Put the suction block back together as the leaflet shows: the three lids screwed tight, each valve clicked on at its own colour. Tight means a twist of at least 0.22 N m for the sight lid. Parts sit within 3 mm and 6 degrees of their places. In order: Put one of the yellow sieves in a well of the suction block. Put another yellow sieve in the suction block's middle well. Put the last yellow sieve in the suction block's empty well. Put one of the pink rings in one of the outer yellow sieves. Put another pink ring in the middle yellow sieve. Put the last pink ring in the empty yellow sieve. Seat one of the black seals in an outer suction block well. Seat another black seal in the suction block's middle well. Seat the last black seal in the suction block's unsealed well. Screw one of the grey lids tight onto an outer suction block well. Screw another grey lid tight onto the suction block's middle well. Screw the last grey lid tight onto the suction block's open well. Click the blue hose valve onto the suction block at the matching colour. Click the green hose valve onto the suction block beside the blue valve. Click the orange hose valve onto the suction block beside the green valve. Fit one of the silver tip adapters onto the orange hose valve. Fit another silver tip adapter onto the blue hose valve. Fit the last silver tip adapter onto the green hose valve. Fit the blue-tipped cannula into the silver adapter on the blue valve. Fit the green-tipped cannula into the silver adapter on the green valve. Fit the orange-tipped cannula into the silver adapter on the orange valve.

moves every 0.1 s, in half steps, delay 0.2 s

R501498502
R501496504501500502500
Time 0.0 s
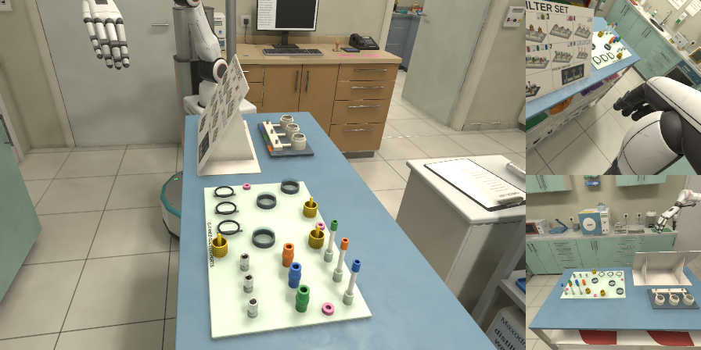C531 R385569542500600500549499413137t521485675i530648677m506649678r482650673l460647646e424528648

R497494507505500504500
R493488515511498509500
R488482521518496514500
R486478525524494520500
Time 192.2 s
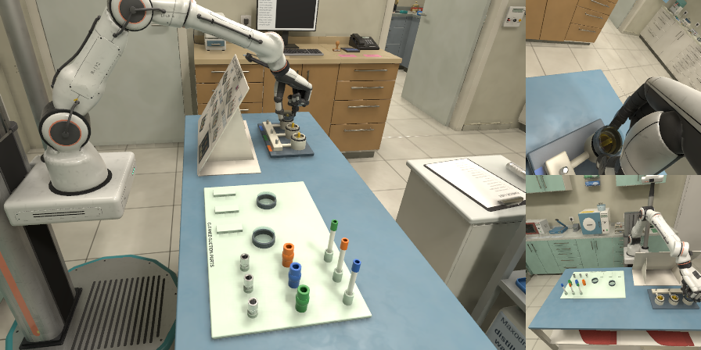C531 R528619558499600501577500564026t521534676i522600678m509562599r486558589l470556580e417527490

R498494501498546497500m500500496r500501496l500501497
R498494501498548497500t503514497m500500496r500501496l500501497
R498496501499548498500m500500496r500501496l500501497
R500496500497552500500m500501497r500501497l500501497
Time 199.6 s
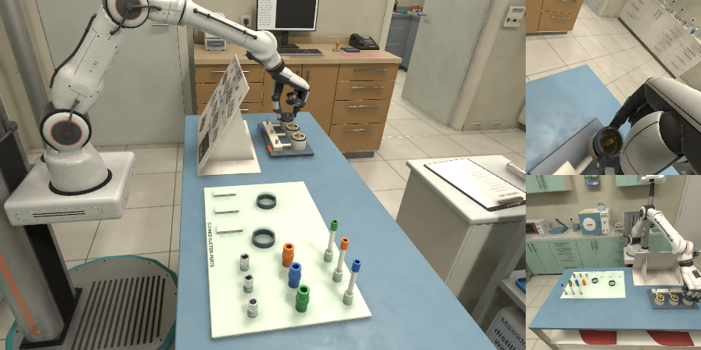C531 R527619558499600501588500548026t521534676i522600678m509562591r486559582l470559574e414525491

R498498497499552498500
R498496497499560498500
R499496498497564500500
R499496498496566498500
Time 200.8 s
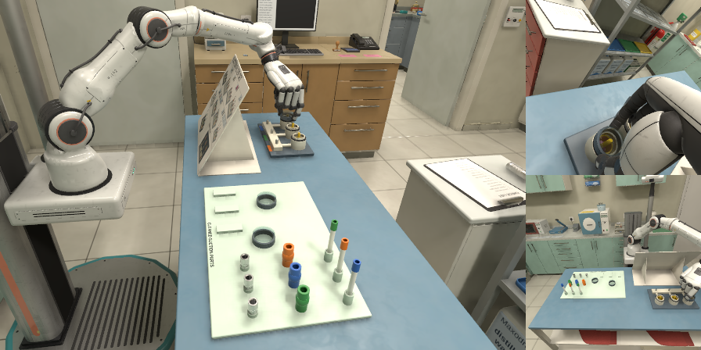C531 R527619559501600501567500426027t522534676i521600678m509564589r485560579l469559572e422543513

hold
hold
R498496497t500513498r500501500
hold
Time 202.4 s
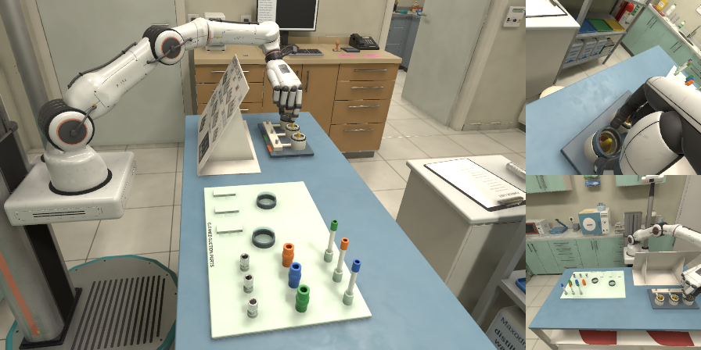C531 R527619558500600500548500412035t522528676i521606678m509563593r486559581l469558574e428554518

R498496497500452500500m500501505r500500503l501500502
R498494497502440499500r500500503l500500502
R498496497502430499500r500500503l500500502
R496496498502424499500r500500503l500500502
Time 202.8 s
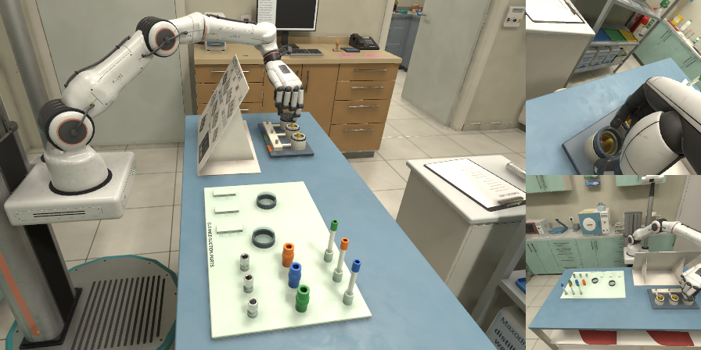C531 R527620558499600499564500423036t522527676i521606678m509561604r486557588l470556579e424546514

R496496498503420500500r500500503l501500502
R496496498503420500500r500500503l501500503
R498496497504426499500
R498496497504434499500
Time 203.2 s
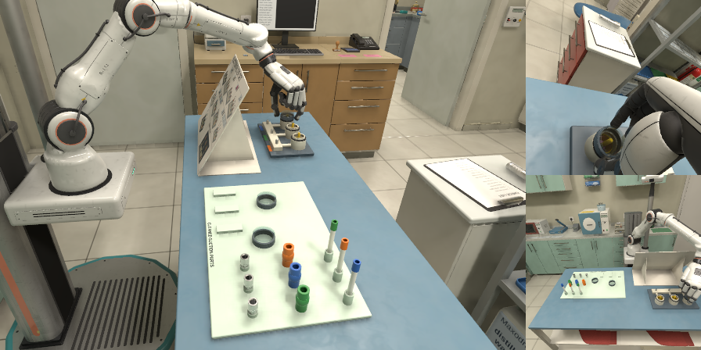C531 R527620559499600498595500469036t522527676i521606678m509562605r486557592l469556582e415531503

R498496497504442499500
R499496496504448499500
R499496496504454499500
R499496496503454500500
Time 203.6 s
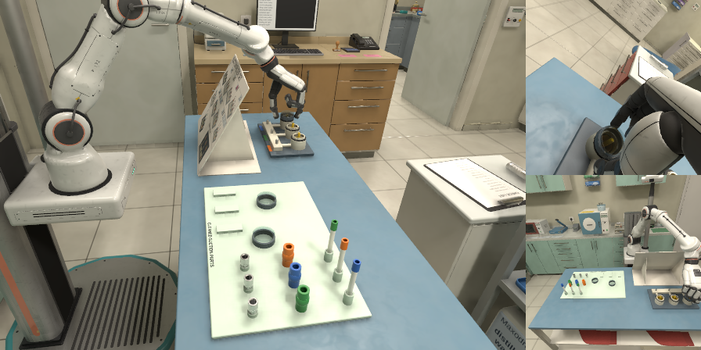C531 R527620559499600498598501519036t521527676i521606678m509562605r486557594l470556584e412526495

R500498497503456500500
R500498497503456500500
R499498496503454500500
R498496497504454502500
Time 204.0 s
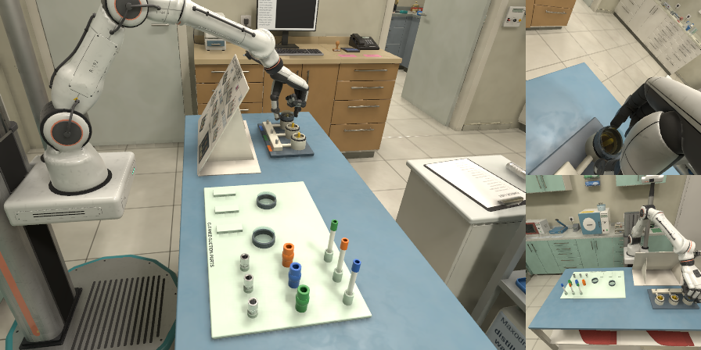C531 R527619558500600498586501551036t521527676i521606678m509562605r486557594l470556584e414526492

R499498498504450502500
R500498500504444502500
R500498497503452500500
R499498498501474502500
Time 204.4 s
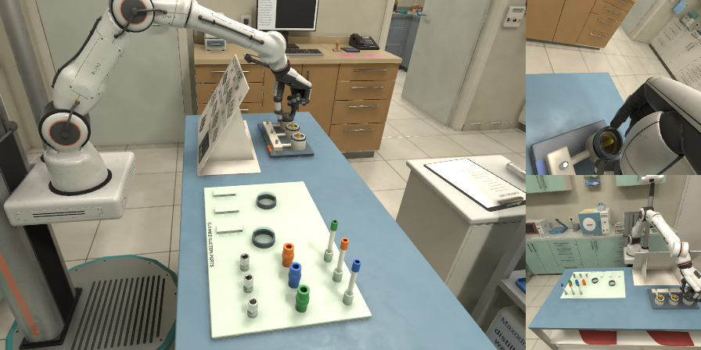C531 R527619558501600499562501578036t521527676i521606678m509562605r486557594l470556584e419528490

R498498497
hold
R499498498503500500500
hold
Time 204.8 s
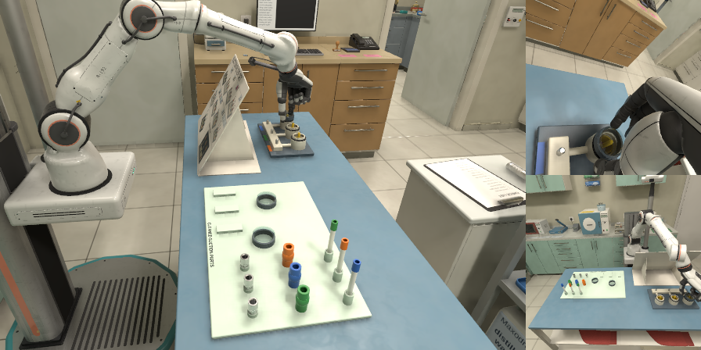C531 R527619559501600499543501590036t521527676i521606678m509562605r486557594l470556584e424532490

hold
R498498497t500504500i500495500
Rt500505500
Ri500495500
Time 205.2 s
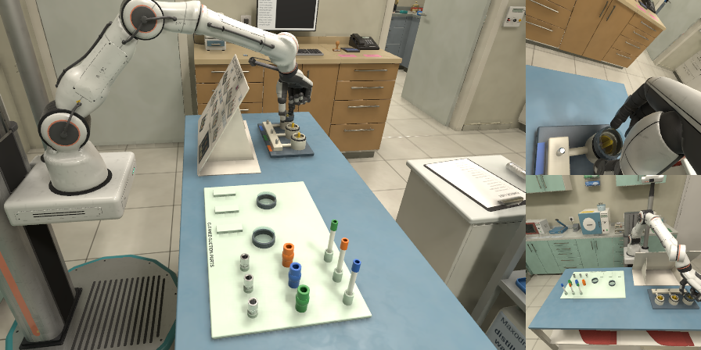C531 R527619559501600500543500590036t521527676i521606678m509562605r486557594l470556584e424532489

Rt500504500i500495500
Rt500504500i500499500
Rt500501500i500497499
Rt500506499i501492498m500500498r500500498l500500498
Rt501511498i502486497m500499495r500500496l500500496
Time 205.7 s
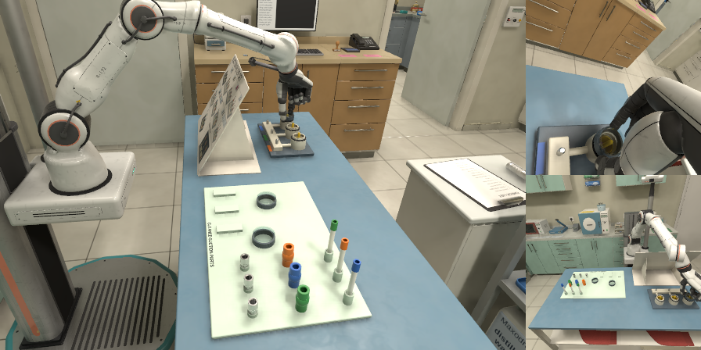C531 R527619558500600500543500590029t522532677i521602678m509562605r486557594l470556584e424532489

R499498498500510500500t501514497i502484497r500500496l501501496
R499498498500534500500m500500495r500500496l501501496
R498496497500550500500t501514497m500500495r500500496l501501497
R496496498499554498500r500500496l500501497
R496498498499550498500t502513498m500500496r500501496l500501497
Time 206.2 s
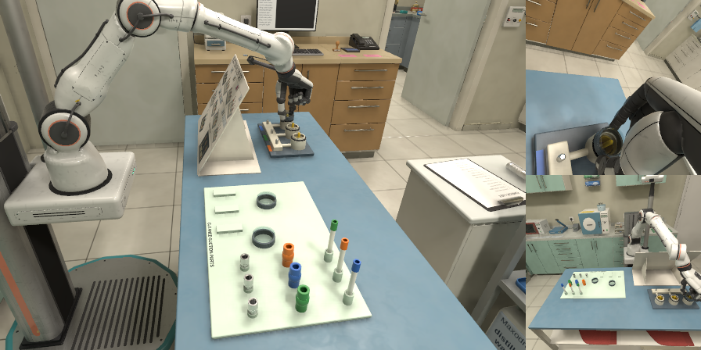C531 R527619559500600500558500582027t521533676i522600678m509561599r486557589l470557579e422530490

R498496497499546498500m500500496r500501496l500501497
R498496497499544498500
R496498498499544498500t503513497m500501496r499501496l500501497
R497498500497546500500
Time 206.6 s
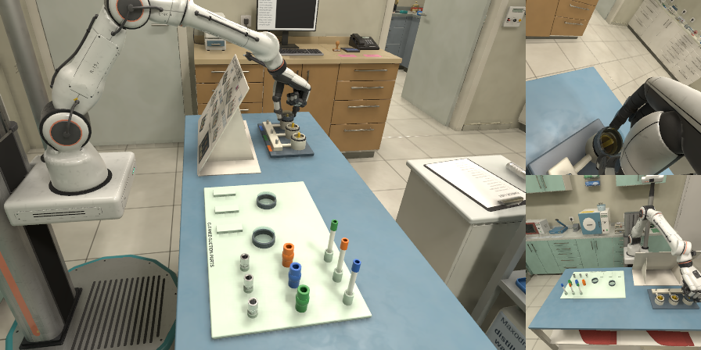C531 R527619558499600501583500555027t521533676i522600678m509561594r486558584l470558576e415526491

R497498500497548500500
R497498500496548498500m500502498r500502498l500501499
R496496498496554498500
R499496498497560500500
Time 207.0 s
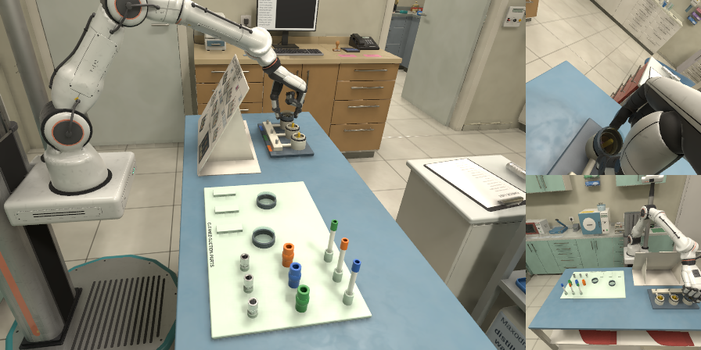C531 R527619558499600501597501523027t521533676i522601678m509562590r486559581l469559573e412525493

R499496498497564500500
R497496500497566500500
R497496500497564500500
R499496498497564500500
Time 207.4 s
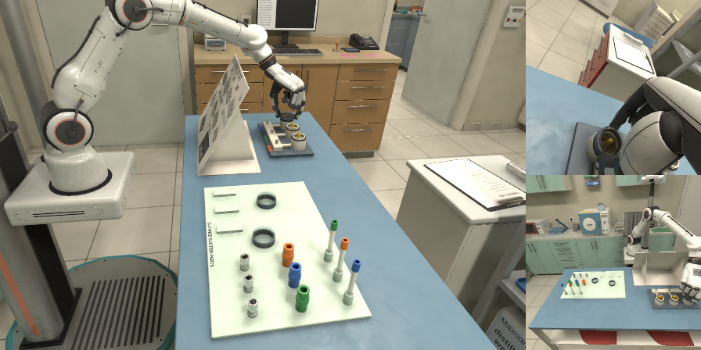C531 R527619558500600501598501478028t522533676i522601678m509564589r486560580l469560572e413528500

R499496498497566500500
R499496498497566500500
R499496498498562501500
R499496498498558501500
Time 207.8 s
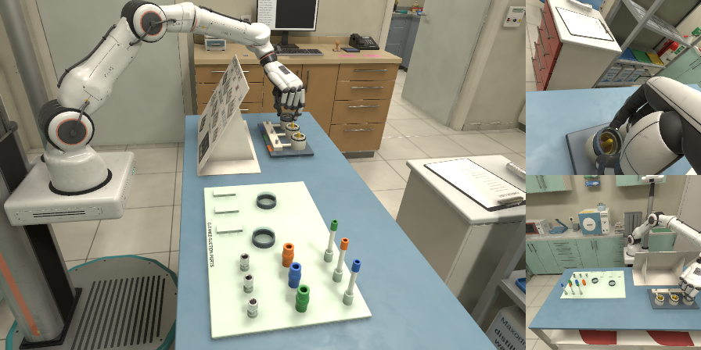C531 R527620558501600501576500435028t522533676i522600678m509564589r486560580l469560572e419537509

R496496498498542501500
hold
hold
hold
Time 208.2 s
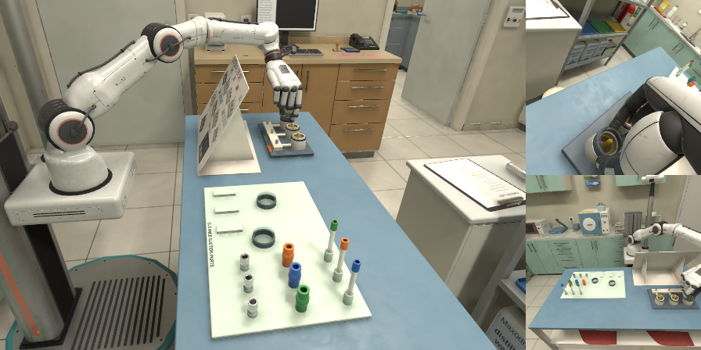C531 R527620559501600500548500412028t521533676i522600678m509564589r486560580l469560572e427553517

Rt502510498i501490498
Rt500503500i500497500
Rt500499500i500501500
Rt499498500i500501500
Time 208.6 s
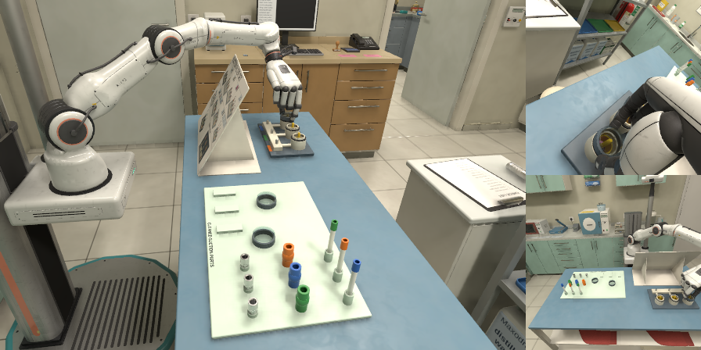C531 R527620558500600500548500412028t522533676i522600678m509564589r486560580l469560572e428554518

Ri500501500
Rt499498500i500502500
Rt500496500i500503500
Rt500497500
Rt500497500i500502500m500499505r500498503l500499502
Rm500499508r500499505l501497507
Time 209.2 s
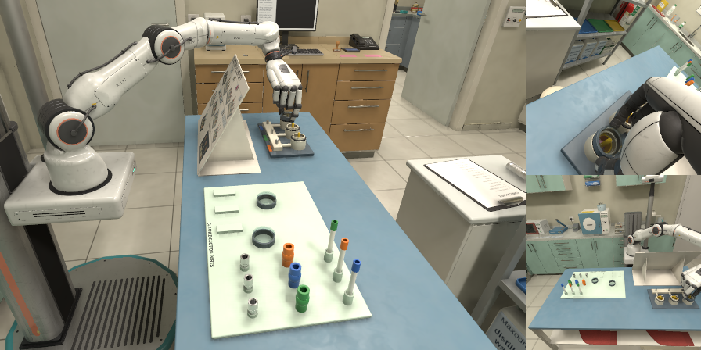C531 R527619559500600500548500412035t521529676i522605678m509564589r486560580l469560572e428554518

R500498497500496500500m500499508r500499505l500498505
R500498497500474500500m500500509r500498509l501498507
R498498497500454500500m500499508r500498507l500500504
R496494498502440499500m500499507r500499507l501500502
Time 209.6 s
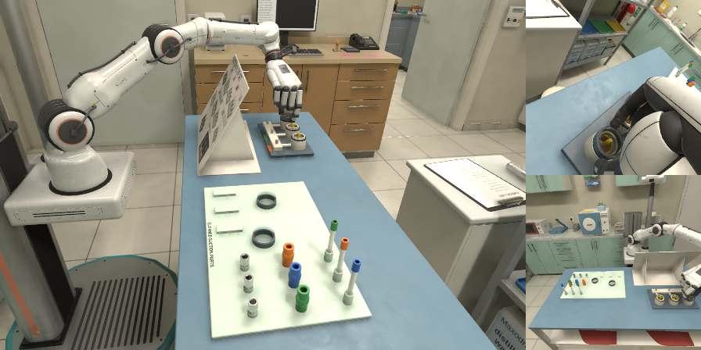C531 R528620559500600500551500414036t521527676i522606678m509563597r486559585l469557578e428554518

R496496498503432500500l501500502
R498496497503424500500
R498496497502420499500
R496494498502418499500l500499502
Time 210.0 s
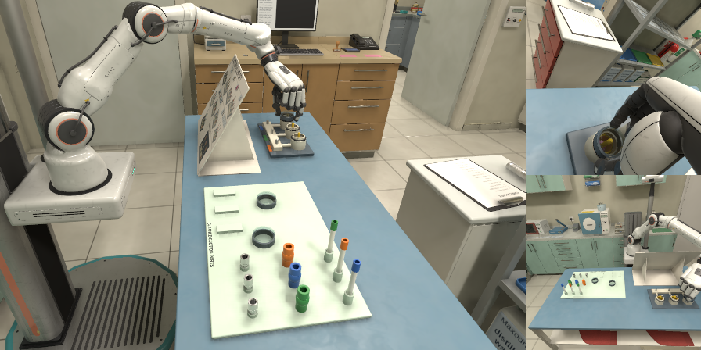C531 R527620558499600499584500446036t521527676i522606678m509562605r486557593l470557582e419538509

R496496498504426499500
R498496497504434499500
R498496497504440499500
R499496496504448499500
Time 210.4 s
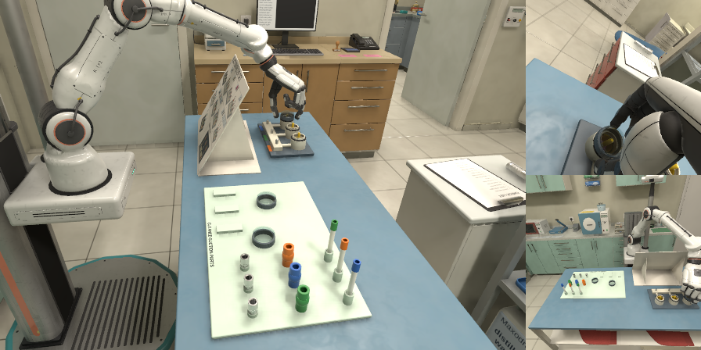C531 R527620559499600498600501501036t521527676i522606678m509562605r486557593l469556584e413528499

R499496496504456499500
R500496497503456500500
R500498497503456500500
R499498496503456500500
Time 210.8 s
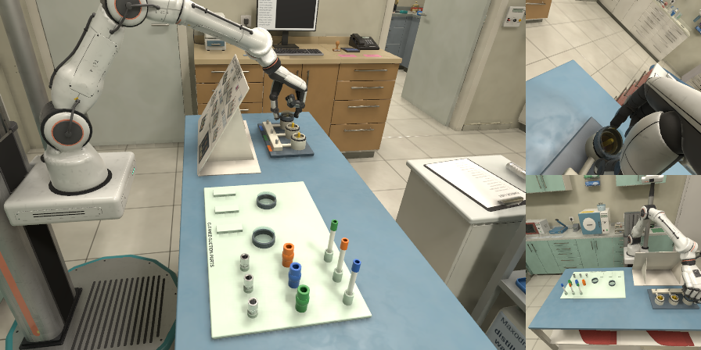C531 R527620558500600499592500539036t521527676i522606678m509562605r486557593l469556584e413525493

R498496497504454502500
R499496498504454502500
R500498497503450500500
R499498498503444500500
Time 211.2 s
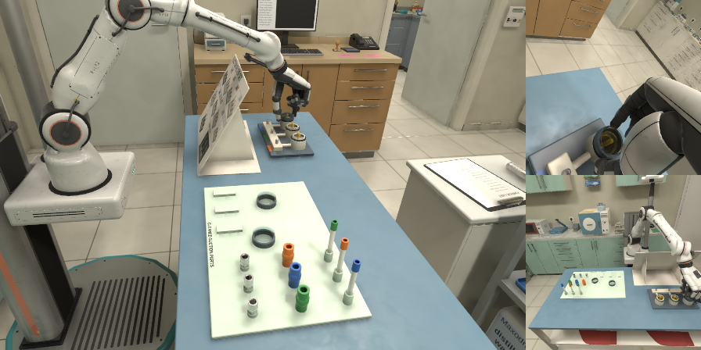C531 R527619558500600499573501568036t521527676i522606678m509562605r486557593l469556584e416526491

R499496498504450502500
R499498498502472503500
hold
hold
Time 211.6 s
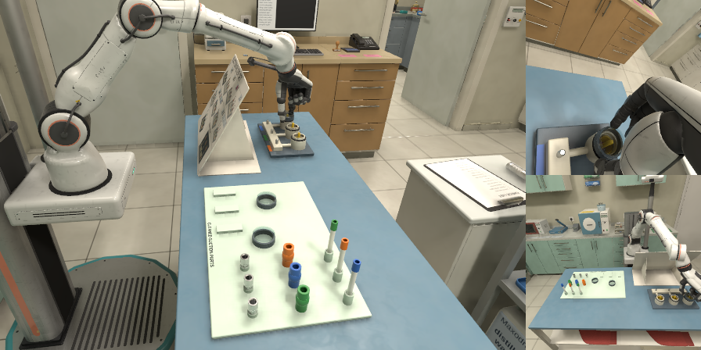C531 R527619558501600499545500589036t521527676i522606678m509562605r486557593l469556584e423531490

hold
Rt500503501i500495500
Rt500504501
Rt500505500i500494500
Rt500506500i500498500
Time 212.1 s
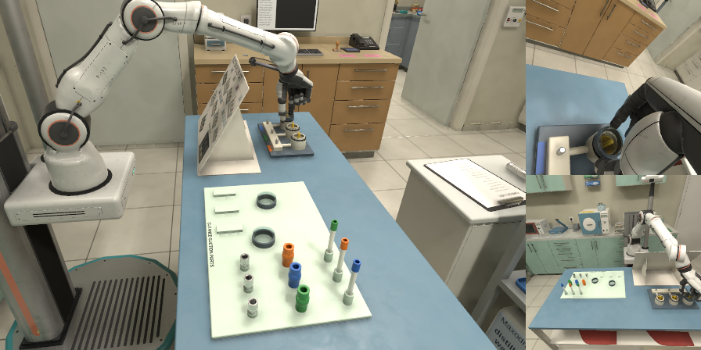C531 R527619558500600500543500590035t521527676i522605678m509562605r486557593l469556584e424532490

Rt500506500i500499500
Rt500504499i500495499
Rt501508498i501489498m500500496r500500497l501500497
Rt501514496i501483496m500499495r500500496l501501496
R499496498502508499500r500500496
R498496497500530500500t501515497i502484497m500500495r500500496l501501496
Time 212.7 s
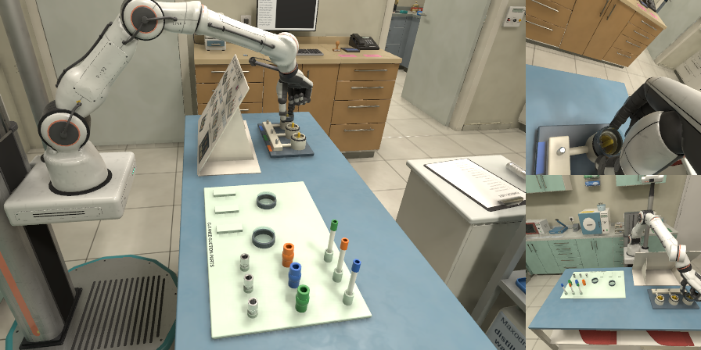C531 R527619558500600500543500590028t521532677i522601678m509562604r486557593l470556584e424532490

R498496497500550500500m500500495r500500496
R498496497499554498500i502484497r500501496l501501497
R498496497499550498500m500500496r500501496l500501497
R498496497499548498500m500500496r499501496l500501497
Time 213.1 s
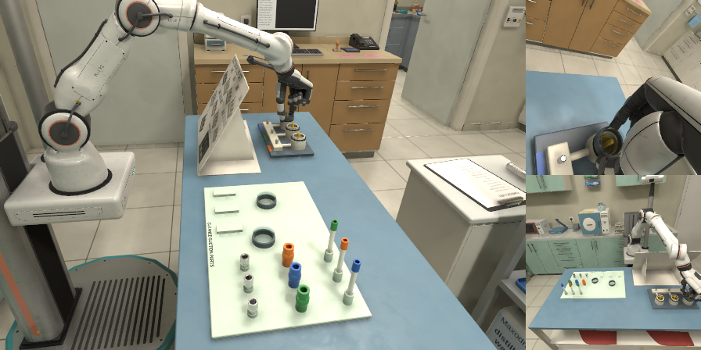C531 R527620559499600500560500580027t521533676i522600678m509561597r486557587l470557578e420529490

R498496497499546498500
R496496498498544497500m500501496r499501497l500501497
R497496500498546497500
R499496498497548500500
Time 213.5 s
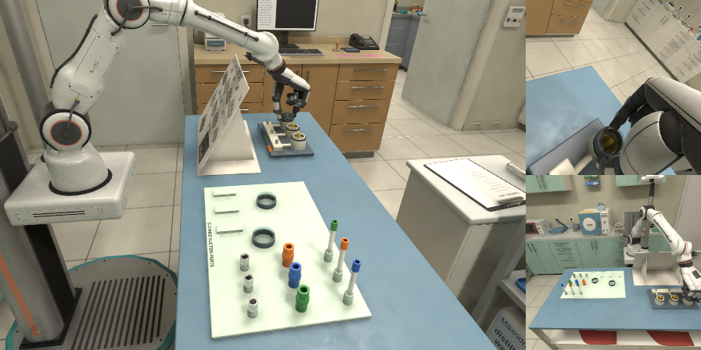C531 R527620558499600501585500553027t521533676i522601678m509561593r486558583l470558575e414526491

R499496498497548500500m500502499r500502498
R499496498497554500500
R498496497496560498500
R499496498496564498500
